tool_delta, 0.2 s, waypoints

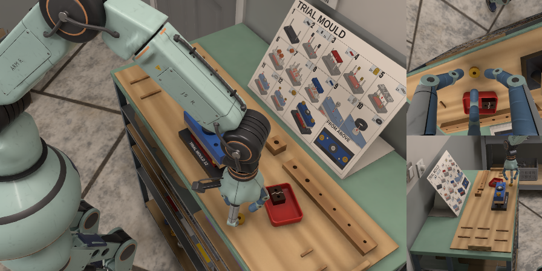R 65 784 462, 0 100 0, 34 0 94, 45, tips 0 -31 147, 26 15 147, -26 15 147. Base. Camera 848, -1 75 66, 100 2 0

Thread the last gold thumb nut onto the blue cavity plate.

R500500502500499499501t500500500i500500500m500500500 B500500500
